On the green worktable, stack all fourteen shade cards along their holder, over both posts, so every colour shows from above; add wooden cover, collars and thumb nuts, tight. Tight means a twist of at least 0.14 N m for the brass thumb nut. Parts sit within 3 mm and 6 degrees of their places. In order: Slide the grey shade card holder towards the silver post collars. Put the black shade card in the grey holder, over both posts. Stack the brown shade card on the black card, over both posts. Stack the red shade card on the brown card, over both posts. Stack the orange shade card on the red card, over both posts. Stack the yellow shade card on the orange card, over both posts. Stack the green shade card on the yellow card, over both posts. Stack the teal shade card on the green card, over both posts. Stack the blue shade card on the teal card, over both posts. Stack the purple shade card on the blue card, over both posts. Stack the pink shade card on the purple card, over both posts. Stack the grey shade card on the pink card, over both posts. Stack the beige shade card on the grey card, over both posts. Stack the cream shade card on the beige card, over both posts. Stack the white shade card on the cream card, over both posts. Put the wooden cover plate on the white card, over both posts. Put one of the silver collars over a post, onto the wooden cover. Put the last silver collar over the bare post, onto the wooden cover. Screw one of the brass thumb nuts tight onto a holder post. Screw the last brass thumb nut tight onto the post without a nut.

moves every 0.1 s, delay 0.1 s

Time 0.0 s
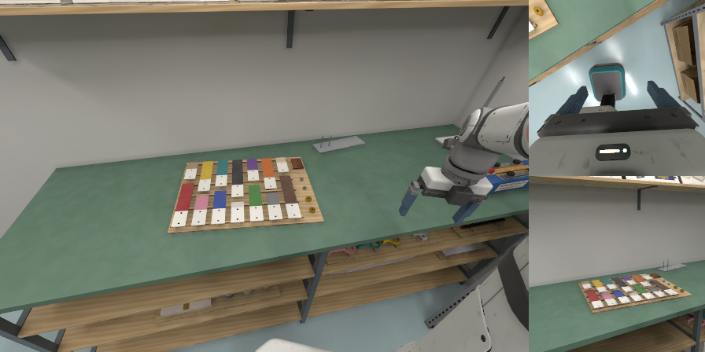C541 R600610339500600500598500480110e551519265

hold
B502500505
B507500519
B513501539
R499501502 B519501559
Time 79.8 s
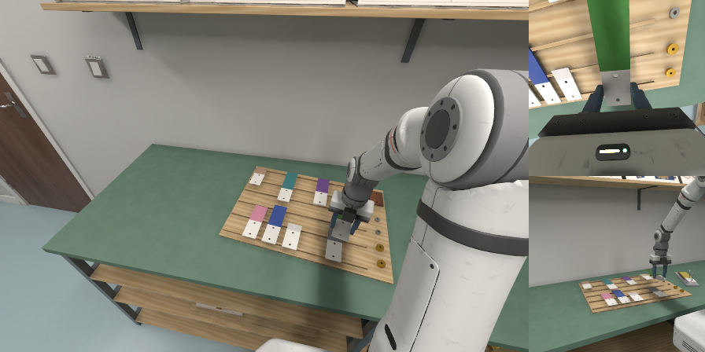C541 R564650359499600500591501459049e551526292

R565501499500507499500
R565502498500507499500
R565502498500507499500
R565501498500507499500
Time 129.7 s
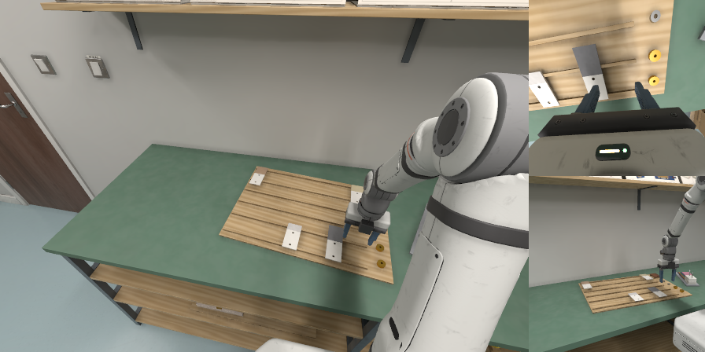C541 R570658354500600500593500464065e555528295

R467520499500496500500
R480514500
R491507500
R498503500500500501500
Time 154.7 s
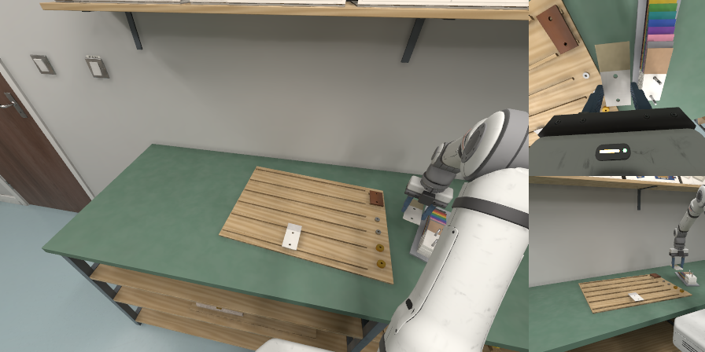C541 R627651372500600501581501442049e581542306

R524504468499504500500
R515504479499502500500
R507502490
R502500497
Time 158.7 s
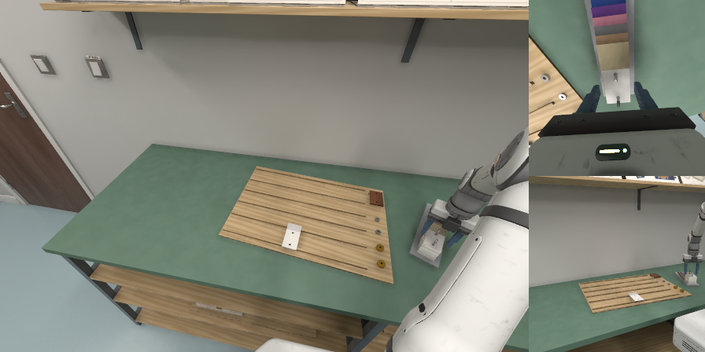C541 R638658357500600500577500436062e587542302

R458478503500496500500
R443495504500495500500
R437504504500495500500
R436504504500494500500
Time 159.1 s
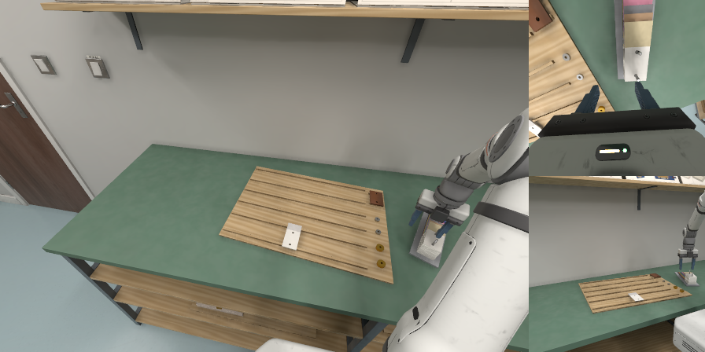C541 R621650358500600500581500441065e576534298

R436504504500494501500
R436504504500494501500
R437504504500494501500
R436504504500493501500
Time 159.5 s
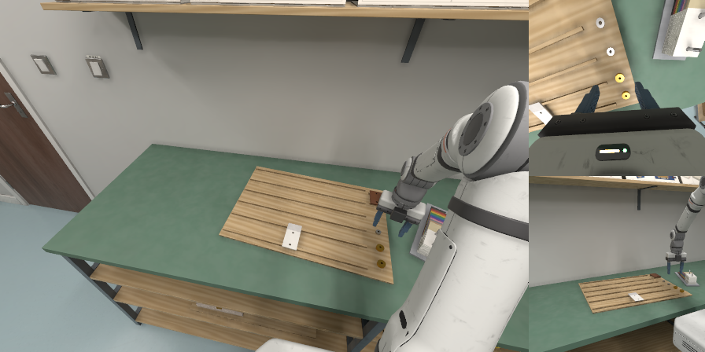C541 R594651360501600500586499448065e563530296

R436504505500493501500
R437504505500494500500
R437504505500494501500
R436504505500494501500
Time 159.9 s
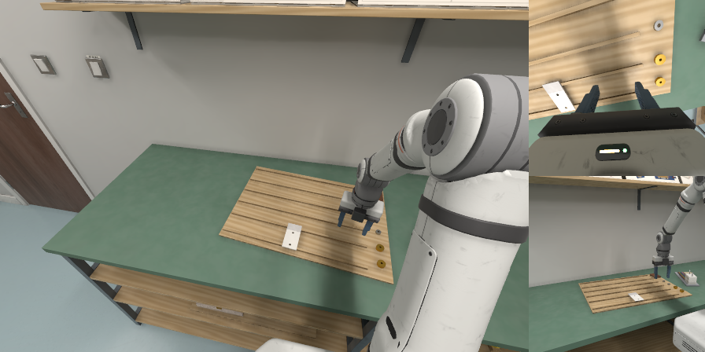C541 R567653362501600500590499457065e552528296

R437508505500494501500
R439514505500494501500
R444520505500495501500
R451524504500496501500
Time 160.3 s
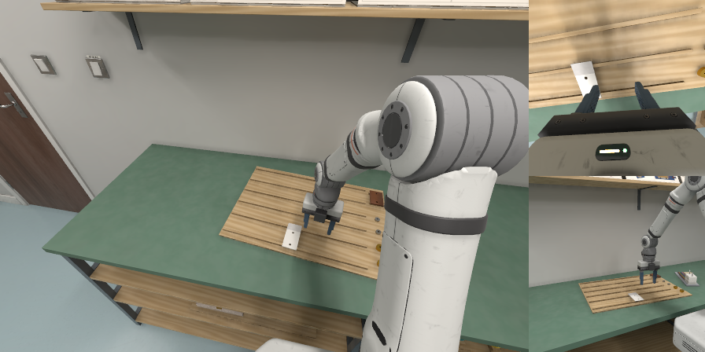C541 R540657364501600500594499465065e542529300

R465521503
R478515502500498501500
R490508501
hold
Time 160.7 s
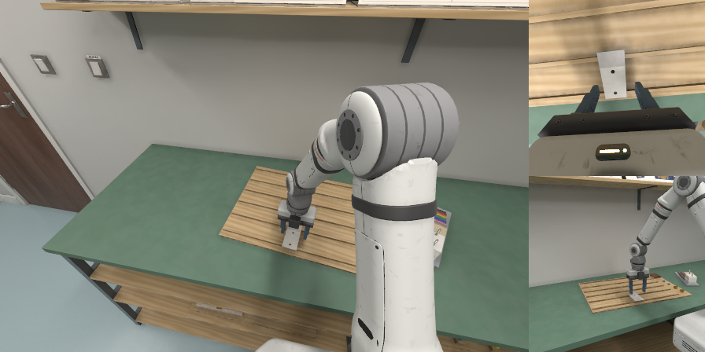C541 R524665365500600500595499469065e534533306

hold
hold
hold
hold
hold
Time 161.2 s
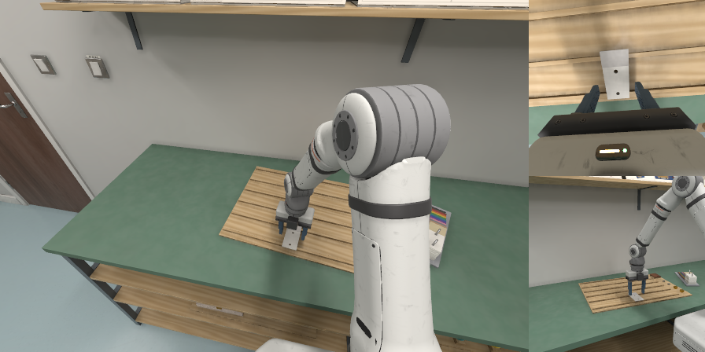C541 R523666365500600500595500470065e534534307

R500505500
R500511500500500500493
R500514500
R500513500
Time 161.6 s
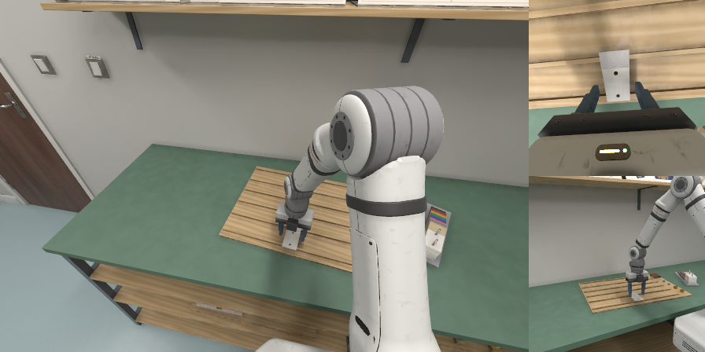C541 R523669365500600500595500470061e533535308

R500508500
hold
hold
R500499500501500500480
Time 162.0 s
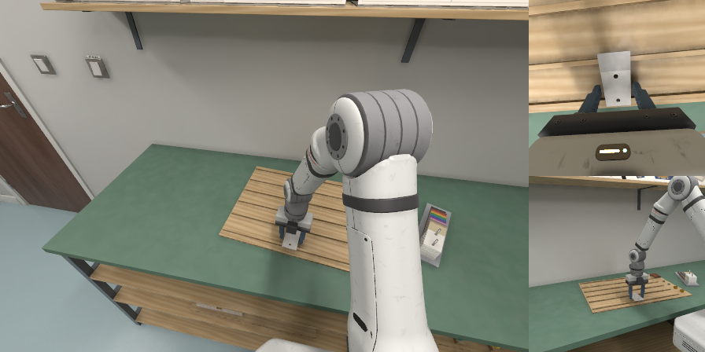C541 R523672365500600500595500470058e533537311

hold
R500500500
hold
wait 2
R500492500
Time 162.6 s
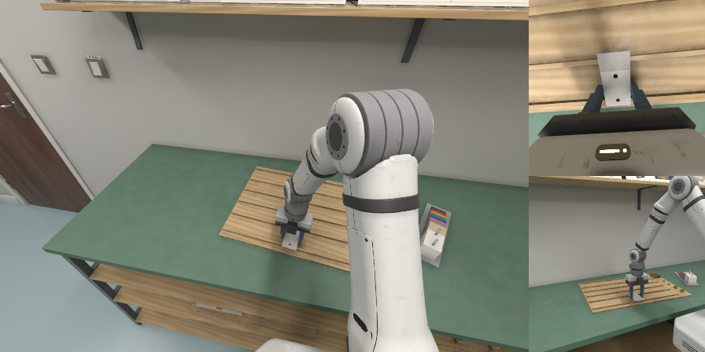C541 R523672365500600500595500470049e533536311

R500482500
R501468499500501500500
R506458499499502500500
R521458498499504500500
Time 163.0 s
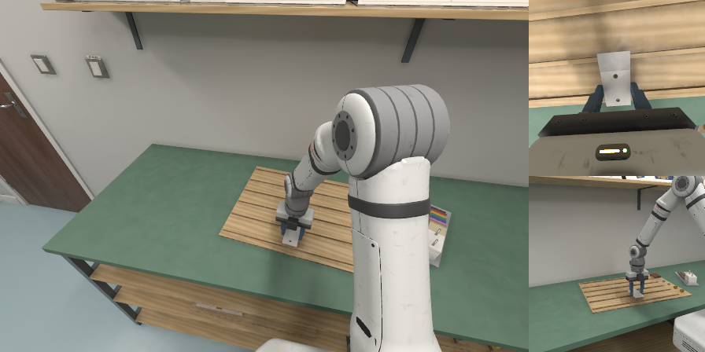C541 R523664365500600501595500469049e534533306

R537466497500505500500
R551481496500505500500
R557493496500505499500
R560500496500506499500
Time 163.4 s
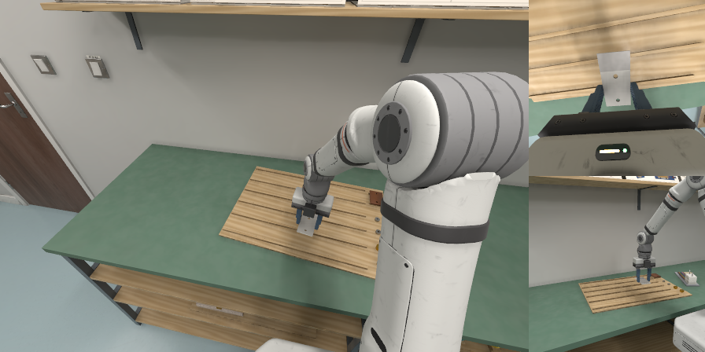C541 R538650364499600500593501463049e541527295

R560501496500506499500
R560501495500506499500
R560501495500506499500
R561501496500506499500
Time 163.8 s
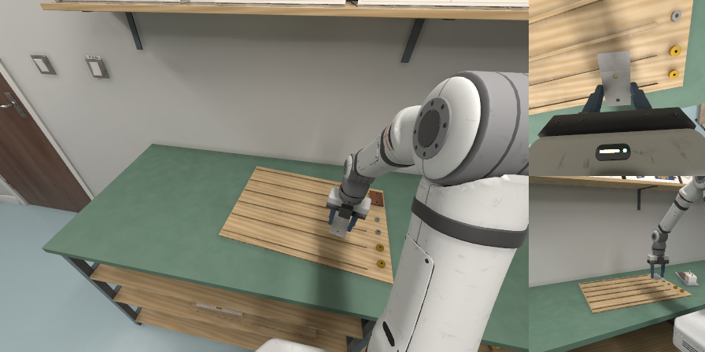C541 R563650362499600500589501455049e551527294

R561501496500506499500
R560501496499505499500
R560501496500505499500
R561501496500506499500
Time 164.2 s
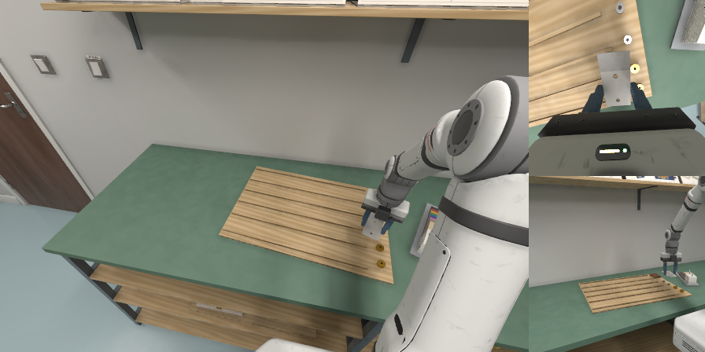C541 R589650360500600500585500448049e561529295

R561501496500506499500
R561501496500505499500
R560502496500504500500
R555502497500504500500
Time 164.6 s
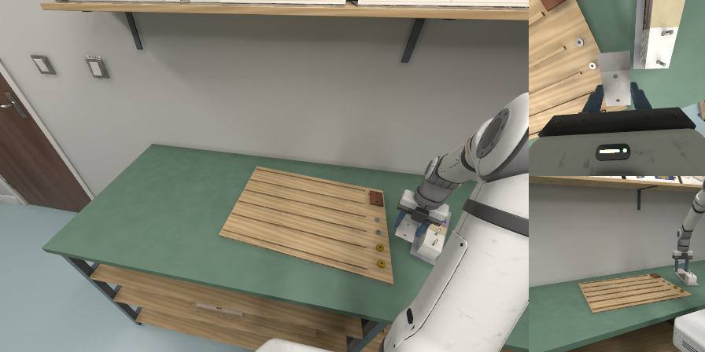C541 R615650358500600500581500441049e573533297

R548503497500503499500
R535504498500502499500
R523504498
R511502499
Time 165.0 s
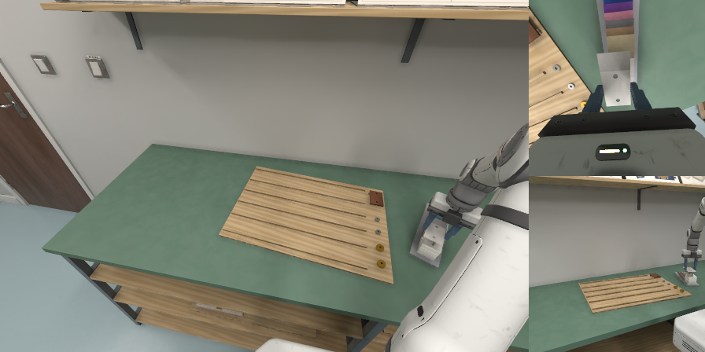C541 R635652356500600500578501437049e584539299

hold
hold
hold
hold
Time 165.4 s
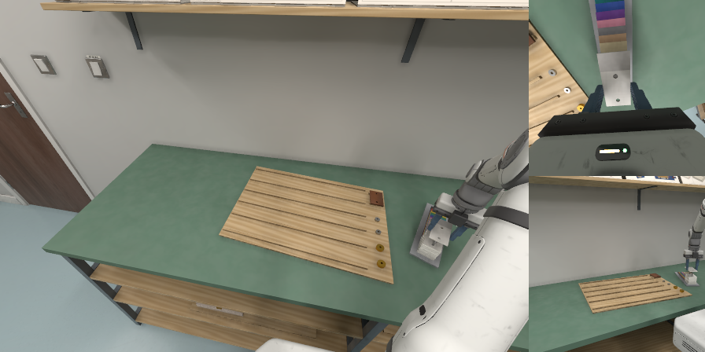C541 R638652356500600500578500437049e585540300

R500500501
R500502501
R500503501
R500504500
R500505500
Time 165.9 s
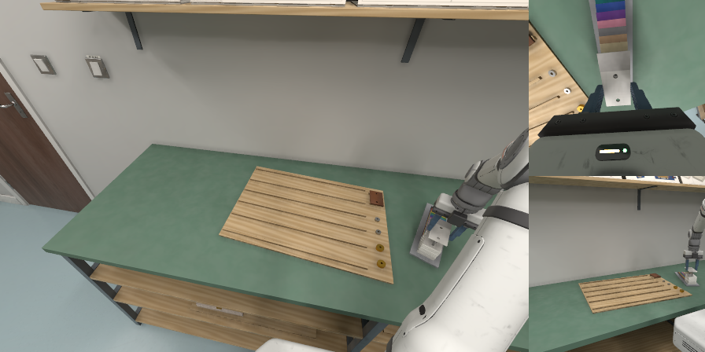C541 R638653357500600500578500437049e586540300

R500505499
R500505500
R500505500
R500505500
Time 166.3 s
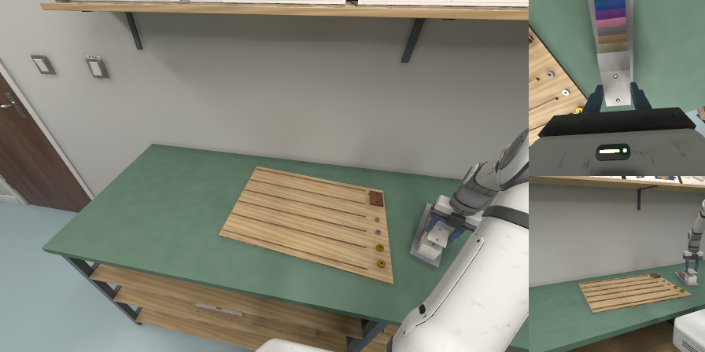C541 R638655357500600500578500437049e586541301

R500505500
R500505500
R500505500
R500505500
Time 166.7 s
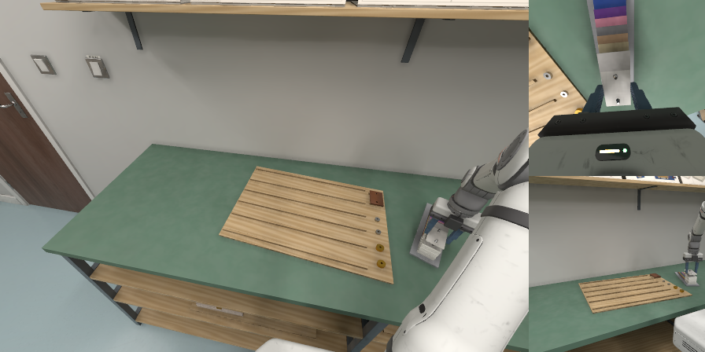C541 R638658357500600500578500437049e587542302

R500505499
R500505499
R500504500
R500503500
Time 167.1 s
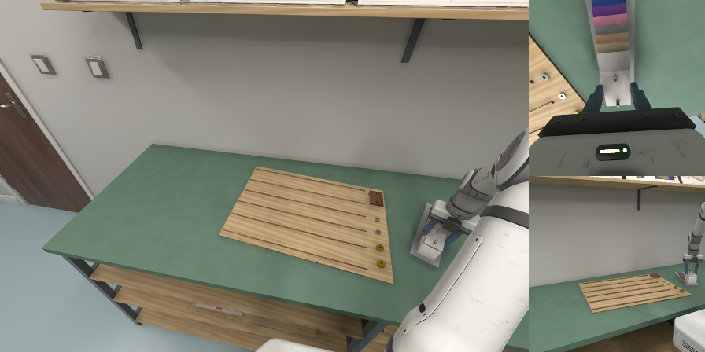C541 R638660356500600500578500437049e588543302

hold
R500500500
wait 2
R500500500500501500515
R500500500500501500513
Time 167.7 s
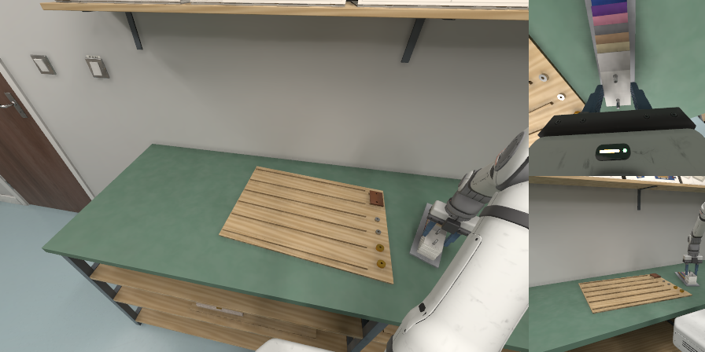C541 R638661357500600500578500437049e588543303

hold
hold
hold
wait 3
R500491500500500500503
